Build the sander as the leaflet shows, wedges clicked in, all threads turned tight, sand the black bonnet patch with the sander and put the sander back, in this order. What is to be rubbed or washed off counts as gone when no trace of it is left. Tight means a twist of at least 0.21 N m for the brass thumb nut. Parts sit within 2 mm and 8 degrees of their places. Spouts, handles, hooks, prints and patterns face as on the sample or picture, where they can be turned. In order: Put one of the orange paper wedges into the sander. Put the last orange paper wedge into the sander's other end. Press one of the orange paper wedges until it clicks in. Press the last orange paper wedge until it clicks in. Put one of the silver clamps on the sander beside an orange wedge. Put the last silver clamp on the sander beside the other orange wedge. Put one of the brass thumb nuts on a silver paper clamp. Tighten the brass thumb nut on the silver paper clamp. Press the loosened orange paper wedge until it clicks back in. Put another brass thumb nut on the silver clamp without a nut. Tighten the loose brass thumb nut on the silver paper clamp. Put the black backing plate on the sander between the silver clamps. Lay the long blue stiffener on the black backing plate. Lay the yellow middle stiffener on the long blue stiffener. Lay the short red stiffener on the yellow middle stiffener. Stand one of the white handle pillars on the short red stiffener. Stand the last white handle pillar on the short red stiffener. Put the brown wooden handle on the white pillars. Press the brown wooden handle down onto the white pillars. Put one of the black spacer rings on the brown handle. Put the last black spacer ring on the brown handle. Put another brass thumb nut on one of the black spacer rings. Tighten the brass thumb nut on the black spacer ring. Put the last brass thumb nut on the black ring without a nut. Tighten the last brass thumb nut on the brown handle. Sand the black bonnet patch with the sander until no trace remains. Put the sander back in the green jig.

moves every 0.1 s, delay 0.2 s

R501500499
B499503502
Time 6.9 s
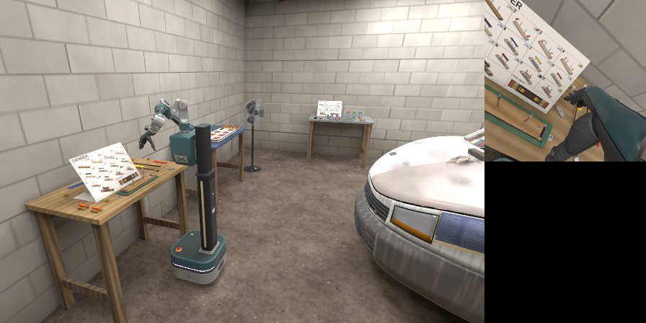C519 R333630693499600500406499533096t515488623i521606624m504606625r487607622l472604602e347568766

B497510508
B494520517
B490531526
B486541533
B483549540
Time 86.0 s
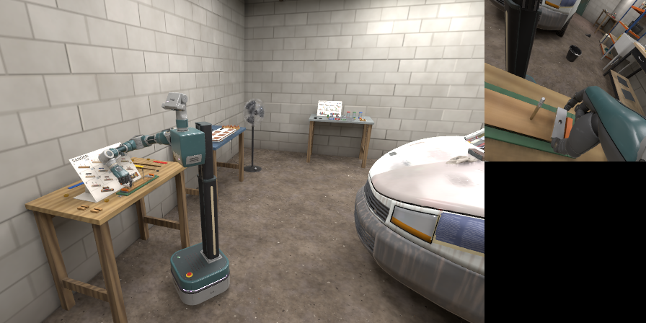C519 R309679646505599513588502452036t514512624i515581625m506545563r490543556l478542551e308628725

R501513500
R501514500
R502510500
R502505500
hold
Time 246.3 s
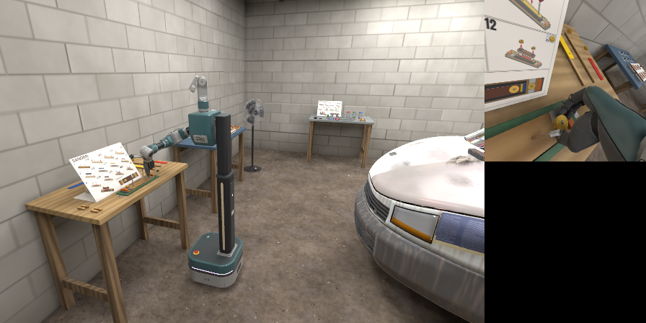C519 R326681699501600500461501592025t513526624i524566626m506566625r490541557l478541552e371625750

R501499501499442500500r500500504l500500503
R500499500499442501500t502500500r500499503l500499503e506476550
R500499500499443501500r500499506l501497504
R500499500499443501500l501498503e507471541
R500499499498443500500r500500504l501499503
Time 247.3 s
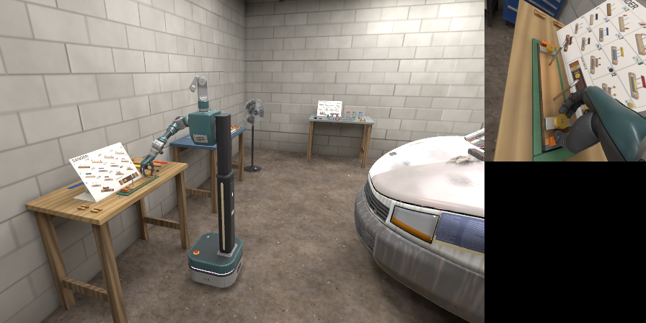C519 R326681700500600500424500435030t515524624i524569625m506569625r490540566l479538558e373602787

Rl500500501
Rt500504500i500495500m500495500
Rt500504500
Rt500504500i500494500m500495500
Rt500504500i499499500m500495500
R500500499500501500500t500499500m500495500
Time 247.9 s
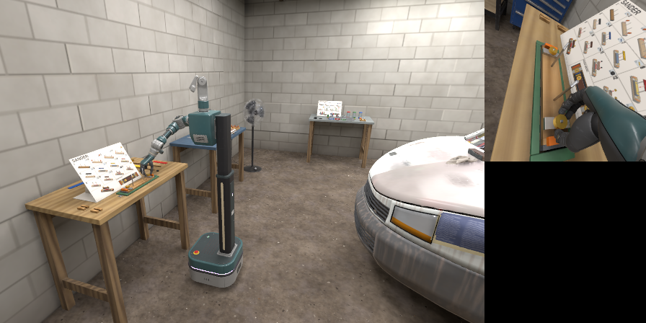C519 R326681700500600499425500434024t515527624i524566626m506565625r490540566l478539560e373602788

Rt500502499i499496499m500498499
R501501499501511499500t501511497i499491498m500496497r500500498l501500498
R502501499501531499500t501516496i499490498m500494497r500500497
R502500499501548500500r500500497l501500497e501533484
R502500499501556500500t503516495i499490497m499493497r500500497
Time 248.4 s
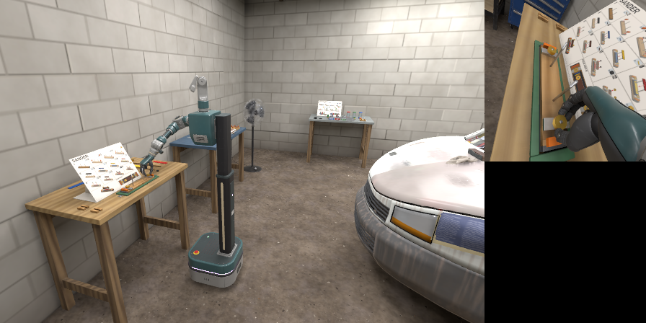C519 R326681700501600500422500437020t515528624i524564626m506562625r490540565l479539559e374603787

R501500498501558500500t503518494i498489496m499492496r500500497l501500497e493529462
R501500498501558500500t504520494i498488496m499491496r500500497
R501500497502558500500r500500497l500500498
R500500497502558499500m500492497r500501497l500500498e496523447
R500500497502558499500t505521493m500493497l500501498
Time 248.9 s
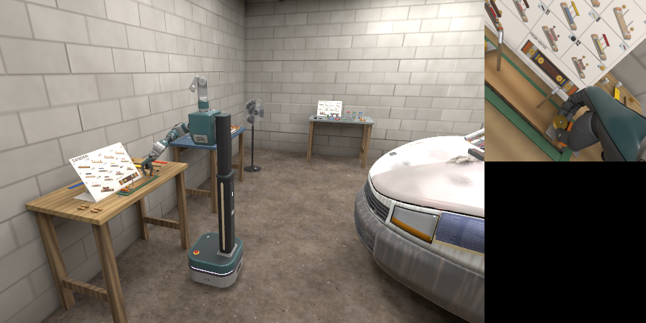C519 R326681700501600499403501523018t513529624i524563625m506561624r490540560l480539555e373618774

R500500497501558499500e499513448
R500500497501548500500i498490497r499501499l500501499e497503458
R500500498501527500500
hold
Rt507520493i498489496r500501499l500501499
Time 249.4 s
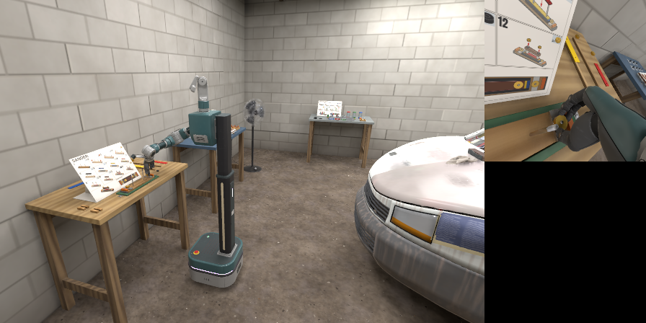C519 R327681699501600499462501593018t513530624i524563626m506562625r490541557l479540552e372627750

hold
Rt506516495i498491497m500493497
Rt502506499i499496499m500497499
Rt499500500i500500501m500501500r500499501l500499501
R499500498500499500500t499499500i500501500
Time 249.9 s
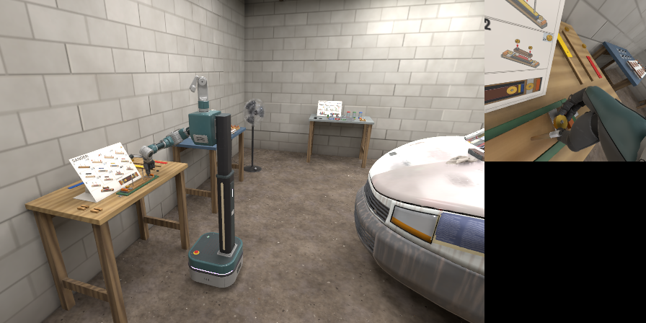C519 R327681699501600499470501595018t514530624i524564625m506562625r490542556l478541551e371626748

R499500498500496500500t500499500i500502500m500502500
R500500499500479500500t500498500i500502500m500502500
R500500500499459501500t501496500i500504500m500504500
R501499501499446501500t500497500e501490547
R501499501499443501500t500499500m500502500
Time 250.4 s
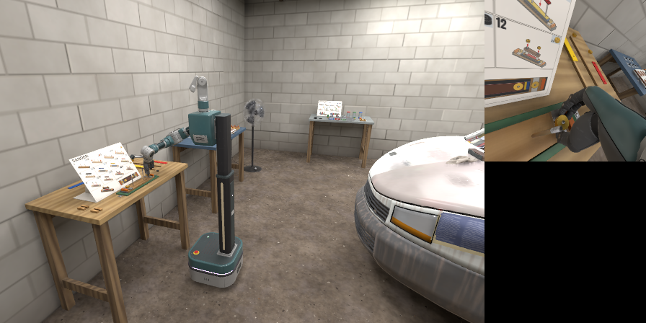C519 R326681699501600500453501588025t512527624i524567626m506566625r490541557l478541552e371626750

R502499501499443501500t501500500r500500502l501500502
R501499501499443501500m500501500r500499506e506477550
R500499500499442500500t502500500l501499505
R500500500499443500500r500500503e506469540
R500500500499444500500r500500502l500499504
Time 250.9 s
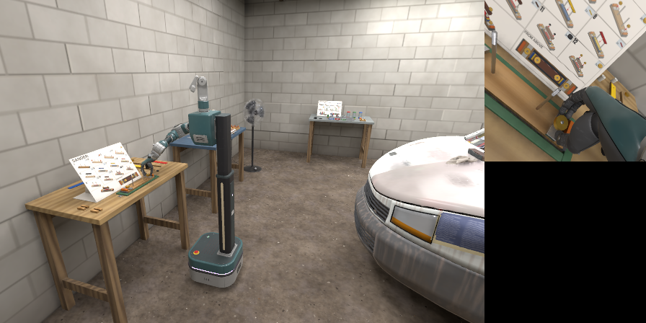C519 R326681699500600500401500510030t513525624i524569626m506569625r490540561l479540554e373618774

R500499499499446500500r500500502l500500502
R499499499498462501500r500500502l500500502e498471511
R498499499498483501500r500500502
hold
hold
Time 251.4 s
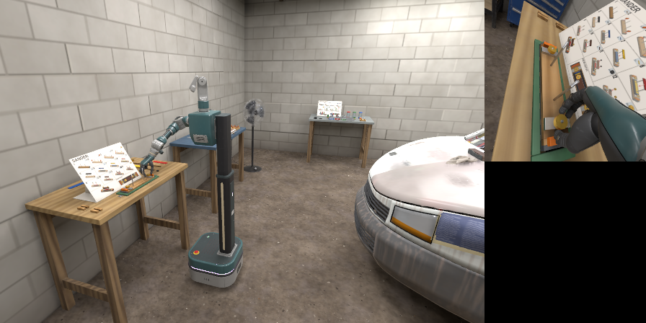C519 R326681700500600500425500434030t515525624i524569626m506569625r490540565l479539559e374603787

Ri500496499m500499500
R500499499t500504500i500493499m500496500
R500499499500501500500m500496500
Ri500501500m500496500
R501500499501501500500t500499500m500496500
R501500499501505500500m500496500
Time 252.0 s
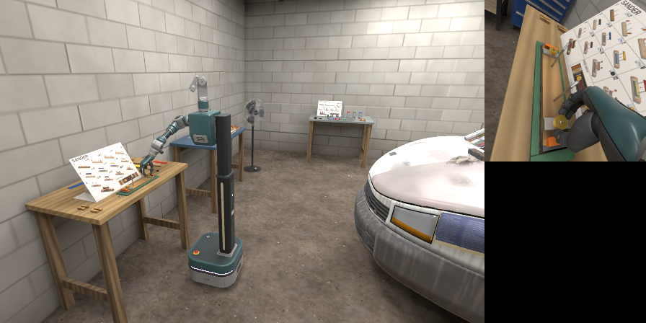C519 R326681699500600499425500433024t515527624i524566625m506566625r490540566l479539560e373602787

R501501498501523499500t500500501i500499500m501500500
R502501498501542499500t501510498i499494499m500497498r500500499l500500499
R502500498501554500500t501518495i499491498m499493497r500500497l501500497e500537477
R502500498501558501500t502522493i498489497m499490496e495531466
R501499497501558501500t504523491i498488496m499489495r500500497l501500497
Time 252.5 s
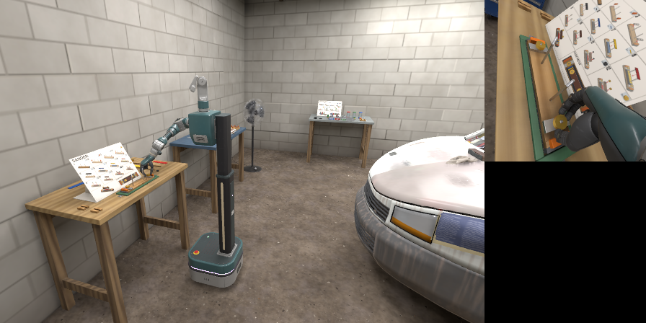C519 R326681700501600500410501457021t515528624i524566625m507563625r490540566l479539560e374609786

R500499497501558500500t505526490i498487496m500488495r500500497e493525452
R500499497501558500500t506529488i498486495m500487494r500500497l500500498
R500499497501558500500r500500497l500500498
R499499497502558500500r500500497l500500498e500518446
R499499497501554499500l500501498e496503451
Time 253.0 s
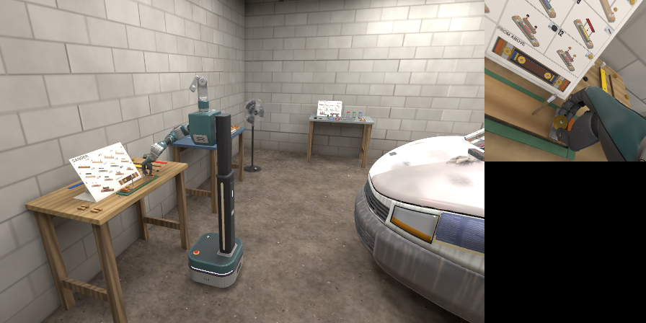C519 R327681699501600499414501552017t513530624i524563625m506561624r490540561l479539555e372623766

R499499497501536499500
R499499498500516500500r500501498l500501498e496494486
hold
hold
Rt509528488r499502499l500501499
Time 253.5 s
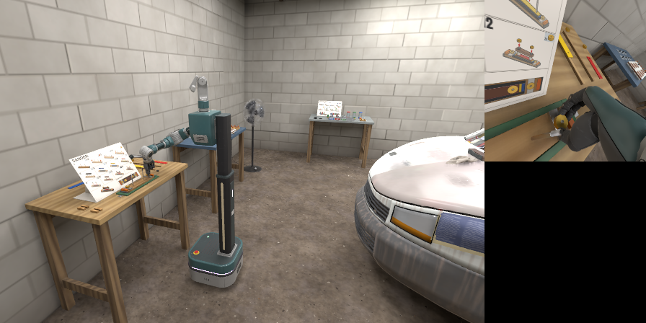C519 R327681699501600500469501595017t512531623i524564625m506562625r490540558l479540552e371626748

Rt505515496i499493498m500493497r500501500
Rt499500500i500499500m500499500r500499500l500500501
R499499498500499501500t499499500i500501500m500501500l500499501
Rt500499500i500501500m500501500
R500499498500489500500t501499500i500502500m500502500
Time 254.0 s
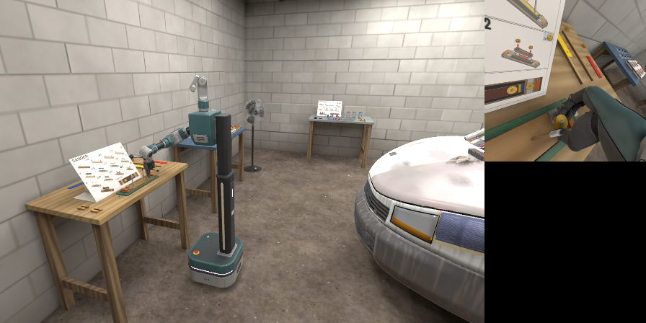C519 R327681699501600500470501595019t512530624i524564625m506562625r490541556l478541551e371626748

R500499499500473500500t501498500i500503500m500502500
R500499500499460500500t501497500i500504500m500503500
R501500501499455500500i500502500m500502499e502495539
R501500501499454501500i500499500m500502499
R502500501499455501500t501499500i500499500r500500503l501499502
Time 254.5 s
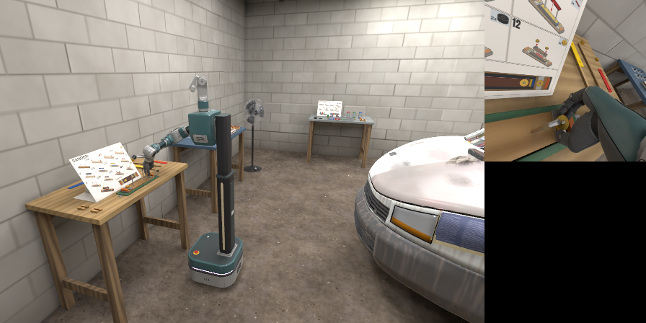C519 R326681699501600500442500581026t512526624i524568625m506567625r490540557l478541552e370624755

R501498500500464501500t502499500m500501500l501499504
R501499500500481500500r500499503
Ri500501500m500500501r500501504l500500503
Rr500500504l500500504
Rt501500500l501499503
